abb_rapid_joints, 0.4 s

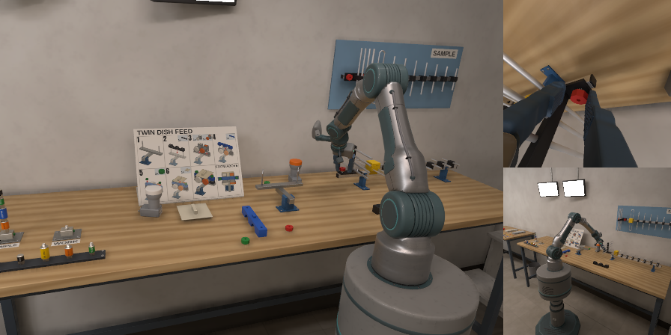R joints 36 34 97 -41 27 66, 542 -457 102, 20 -50 -84, 93 37 0, 36. Torso joints 164. Base. Camera -312 943 631, 67 -67 -33, -69 -72 5
MoveAbsJ [35.6,33.6,97.1,-40.8,26.9,66.1], vmax, fine, tool0;
g_MoveTo 36.4;
Set_torso [163.9];
Set_base [0.0,0.0,0.0];

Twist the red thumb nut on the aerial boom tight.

MoveAbsJ [31.9,41.6,81.7,-39.4,51.5,93.5], vmax, fine, tool0;
g_MoveTo 21.4;
Set_base [0.0,0.1,0.0];
